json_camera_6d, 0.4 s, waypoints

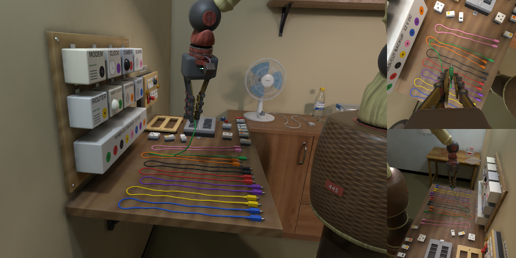R 1 -47 786, -10 86 49, 94 -8 33, 11. Base. Camera 405, 4 -95 -31
{"arm": {"position": [0.001, -0.047, 0.786], "rotation": [-0.324, -0.499, 0.804, 0.941, -0.078, 0.330], "gripper": 0.011}, "base": [0.000, 0.000, 0.000]}

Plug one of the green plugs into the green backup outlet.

{"arm": {"position": [-0.051, -0.012, 0.733], "rotation": [-0.810, -0.394, 0.434, 0.548, -0.243, 0.801], "gripper": 0.000}, "base": [0.000, 0.000, 0.000]}
